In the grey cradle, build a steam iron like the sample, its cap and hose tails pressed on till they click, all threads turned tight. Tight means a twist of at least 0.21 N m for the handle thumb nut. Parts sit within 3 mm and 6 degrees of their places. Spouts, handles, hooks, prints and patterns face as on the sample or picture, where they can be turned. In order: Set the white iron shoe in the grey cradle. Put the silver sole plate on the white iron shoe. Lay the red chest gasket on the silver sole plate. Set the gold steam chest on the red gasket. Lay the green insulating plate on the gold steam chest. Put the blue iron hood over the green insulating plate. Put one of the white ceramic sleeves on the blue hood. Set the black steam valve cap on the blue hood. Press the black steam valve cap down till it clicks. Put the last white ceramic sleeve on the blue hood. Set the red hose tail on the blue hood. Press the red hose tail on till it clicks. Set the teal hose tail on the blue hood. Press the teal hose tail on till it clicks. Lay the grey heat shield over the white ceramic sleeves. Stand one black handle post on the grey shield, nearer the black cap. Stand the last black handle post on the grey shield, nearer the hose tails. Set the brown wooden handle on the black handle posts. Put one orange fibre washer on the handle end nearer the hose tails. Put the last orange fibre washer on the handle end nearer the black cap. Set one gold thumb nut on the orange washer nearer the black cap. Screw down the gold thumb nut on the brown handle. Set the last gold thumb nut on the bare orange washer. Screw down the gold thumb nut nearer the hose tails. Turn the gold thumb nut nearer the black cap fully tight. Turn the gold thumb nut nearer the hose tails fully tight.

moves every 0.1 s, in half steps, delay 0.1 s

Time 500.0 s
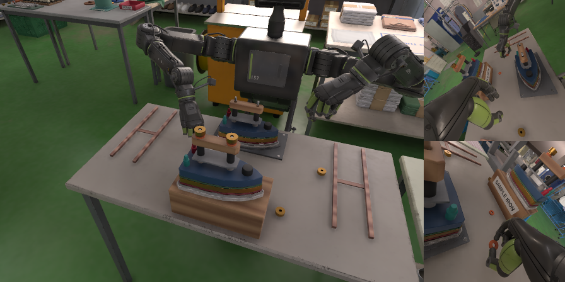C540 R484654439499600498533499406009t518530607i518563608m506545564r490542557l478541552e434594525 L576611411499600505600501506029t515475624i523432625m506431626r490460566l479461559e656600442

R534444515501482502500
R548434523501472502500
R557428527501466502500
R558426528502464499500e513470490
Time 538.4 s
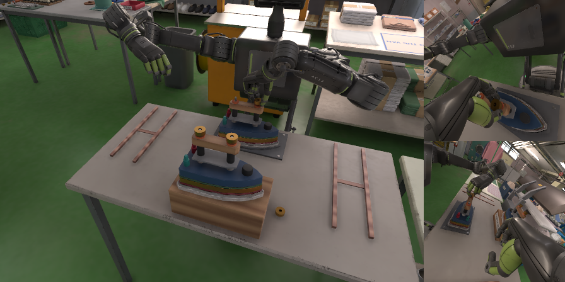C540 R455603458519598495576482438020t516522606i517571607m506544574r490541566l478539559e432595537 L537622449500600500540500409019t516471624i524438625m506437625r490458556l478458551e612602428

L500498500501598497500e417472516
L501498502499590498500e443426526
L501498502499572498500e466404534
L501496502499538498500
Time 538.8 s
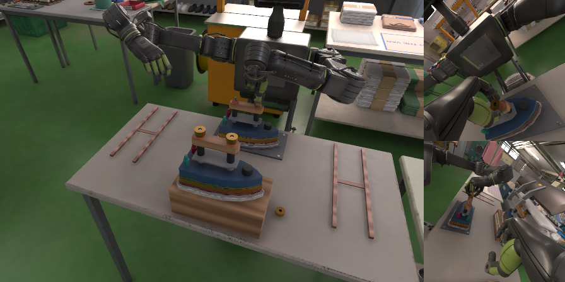C540 R455604457519598495576482438020t516522606i517571607m506544574r490541566l478539559e432595537 L537622449500600501470501405018t516471624i524437625m506436625r490458556l478458551e596595431

Le490476511
hold
hold
Lt498490497i499505499m500506498
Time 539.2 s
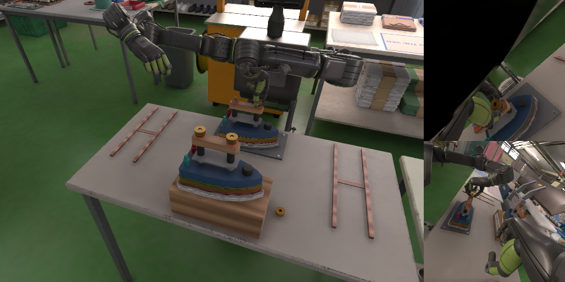C540 R455603457519598495576482438020t516522606i517571607m506544574r490541566l478539559e432595537 L537622449500600500454501411018t516470624i524437625m506436625r490458556l478458551e594587434

L501496502500492500500t500498500i500501500m500501500
L502496503500456500500t500502500i500498500m500498500
L502498503499418498500t500504500i500496500m500496500e565490492
L504498502499400498500t500504500i500495500m500496500
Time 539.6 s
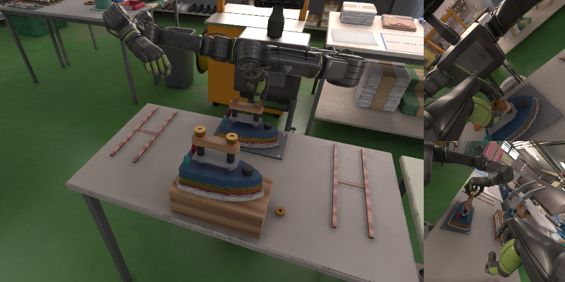C540 R455604458519598495576482438020t516522606i517571607m506544574r490541566l478539559e432595537 L537622450500600501466501406022t516472624i524436625m506435626r490458556l478458551e597587434

L504498502498396501500i500497500
L503498501498394501500
L503496501500394500500i500499500m500499500r500501502l500501501
L503496501500396500500t499500500m500499500r500501504
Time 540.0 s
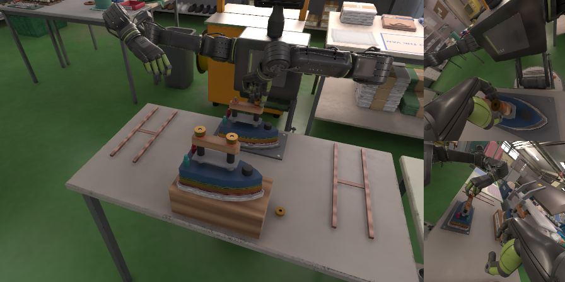C540 R455603458519598495576482438020t516522606i517571607m506544574r490541566l478539559e432595538 L537622449501600500540500408029t516476624i524432625m506431626r490458556l478458551e616585433

L504498502500396500500i500499500l501502505
L504498502498396501500t499500500i499499500r500501506l501501504e569444547
L502498503498396501500
L501498502499400503500r500500504l500500502e530412571
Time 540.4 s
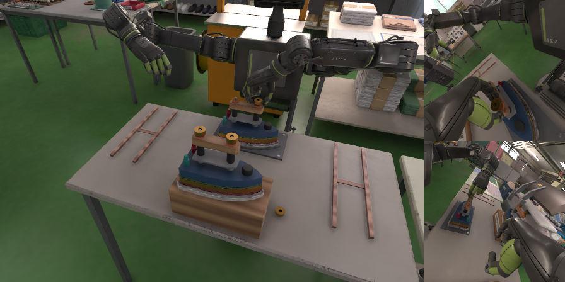C540 R455604457519598495576482438020t516522606i517571607m506544574r490541566l478539559e432595538 L537621449501600500593499463031t515476624i524431625m506430626r490459561l479461555e633577440

L501498502501404502500r500500502
L501498502501406502500r500500502l500500502e478394594
L501498502500406500500
L503498501500402500500l500500502
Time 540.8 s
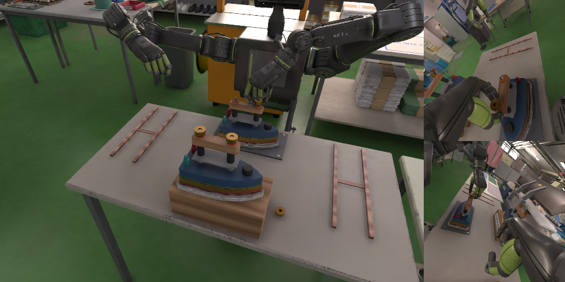C540 R455603458519598495576482438020t516522606i517571607m506544574r490541566l478539559e432595537 L537622449500600501594499533031t515476624i523430625m506430626r490460565l478461557e635557457

L503498501498400501500e430442571
L503498498497400499500l501500501e428476524
L502498496498398501500e422498490
L501498497500396500500e413512470
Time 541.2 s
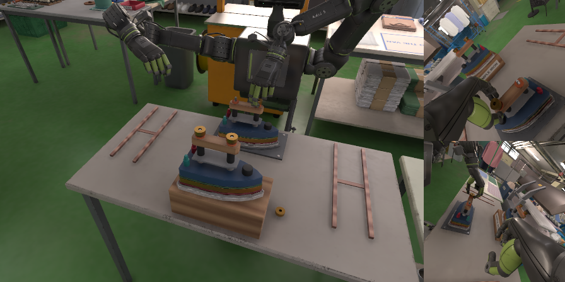C540 R455603458519598495576482438020t516522606i517571607m506544574r490541566l478539559e432595537 L537621450500600500549500587031t515476624i523430625m506430626r490460566l478461559e621543472

L500498500500396500500e409526456
L500500500500396500500e409532458
L503500501500396500500
L504500502500396500500
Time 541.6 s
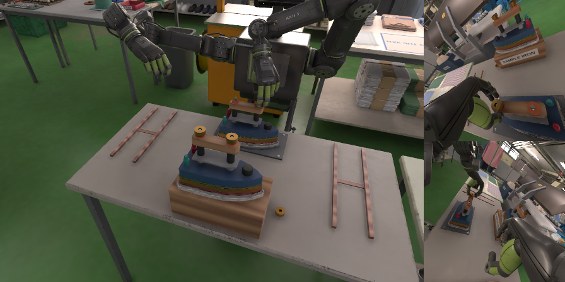C540 R455603458519598495576482438020t516522606i517571607m506544574r490541566l478539559e432595537 L537622449500600500473500596031t515476624i523430625m506430626r490460566l479461559e603547464

L502498503500396500500e427524494
L501498502500420500500e451536471
L502500499502462499500
L504500500500490500500
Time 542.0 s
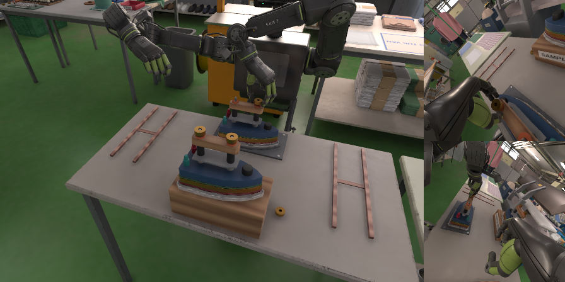C540 R455603458519598495576482438020t516522606i517571607m506544574r490541566l478539559e432595537 L537622450500600500417500556031t515476624i523430625m506430626r490460566l479461559e589552463

L504498502
hold
hold
hold
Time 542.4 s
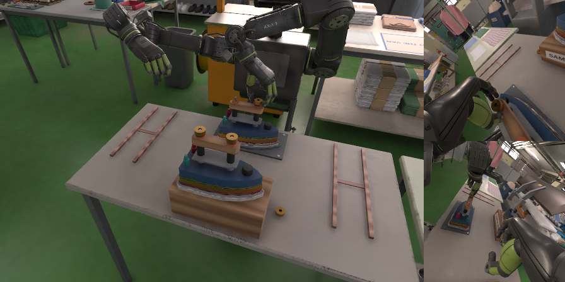C540 R455603458519598495576482438020t516522606i517571607m506544574r490541566l478539559e432595537 L537622449500600500414500552031t515476624i523430625m506430626r490460566l479461559e588553462

L502500499
hold
hold
L501498502
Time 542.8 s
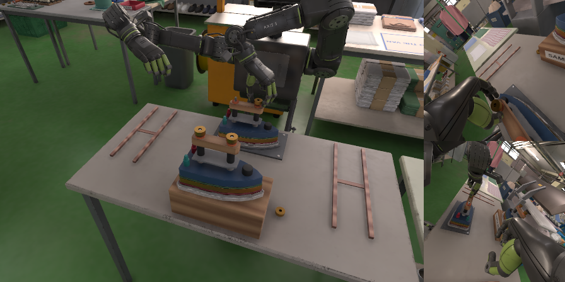C540 R455603458519598495576482438020t516522606i517571607m506544574r490541566l478539559e432595537 L537622449500600500414500552031t515476624i523430625m506430626r490460566l479461559e588553462

hold
Lt500495500i500505500m500506500
Le499506491
Li500505500m500506500
Lt500501500i500505500m500506499
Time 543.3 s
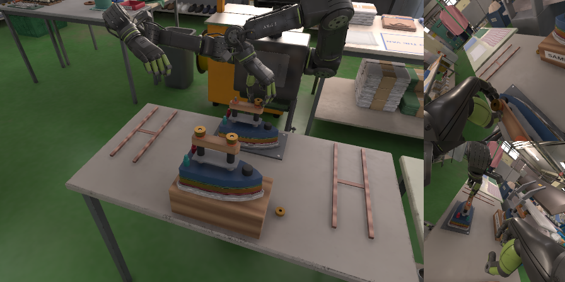C540 R455603458519598495576482438020t516522606i517571607m506544574r490541566l478539559e432595537 L537622449500600500414500552024t515473624i523434625m506434626r490460566l479461559e588553462

L503498501500502500500i500505500m500501499
L503498501i500505500
L501498502500508500500t500494499i500501499m500503499
L501500502501544502500t501487497i499504498m500507498r500500497l500500498e522492501
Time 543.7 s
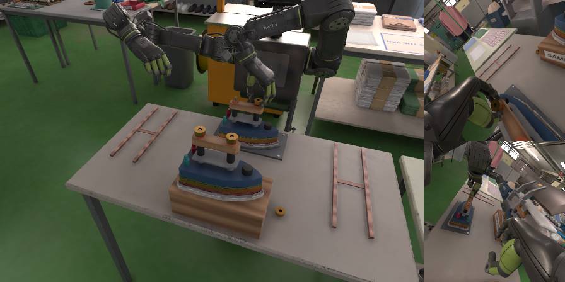C540 R455603458519598495576482438020t516522606i517571607m506544574r490541566l478539559e432595537 L537622449500600500415500553023t515475624i524438626m506436625r490460566l479461559e588553461

L503500501501582502500t501485497i499505498m500508498
L503498501500600500500i499506498r500500497l501500497
L503498501500602500500t500486496i499506498r500500497
L503498501501602502500t500485496i499507498m499508497r500500497l501500498e583514468
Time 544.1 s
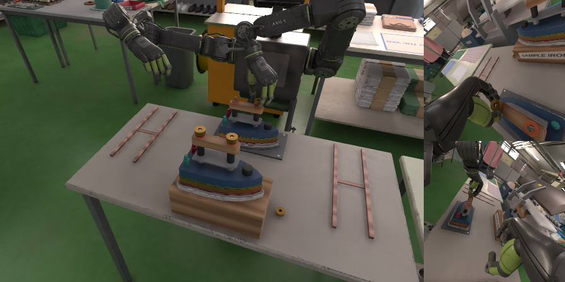C540 R455603458520598495576482438020t516522606i517571607m506544574r490541566l478539559e432595537 L537622449500600500451500587020t516472624i523438625m506437626r490460563l479460557e598552459

L503500501501602502500t500483495i499508498m499509496r500500497l500500498
L504500502500602500500t500482494r500500497l500500498
L504498502500604500500l500500498e592554455
L503498501502604499500i499508497m500509496r500499497l500499498
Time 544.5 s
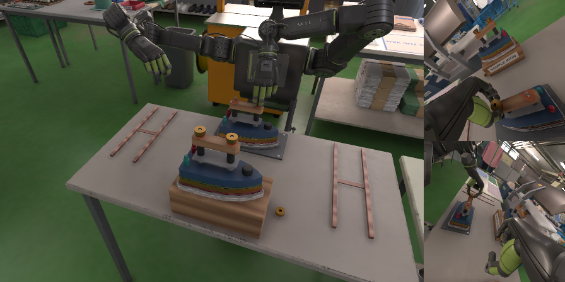C540 R455603458519598495576482438020t516522606i517571607m506544574r490541566l478539559e432595537 L537622449500600500525500597019t516472624i524438625m506437625r490460560l479460554e616558450

L503498501502602499500
L503498501503600501500e563578465
L503498501503600501500t499483495r500499499l500499499e543586463
L500498500503598501500e513608451
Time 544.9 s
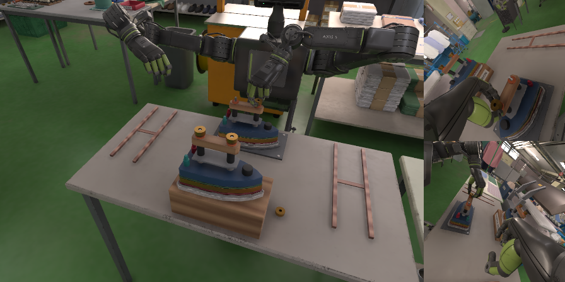C540 R455604457519598495576482438020t516522606i517571607m506544574r490541566l478539559e432595537 L537622449501600500586499552019t517471624i524438625m506437625r490459557l479459552e633573442

L502498499502598499500t498485496i499507498m500508497r500499499l500499499
L502498499502602499500t498487497i499505499m500507498r499499499
L502498499502604499500t498485495i499506498
L502498499503604501500t499483495i498507498m500509497r500498499
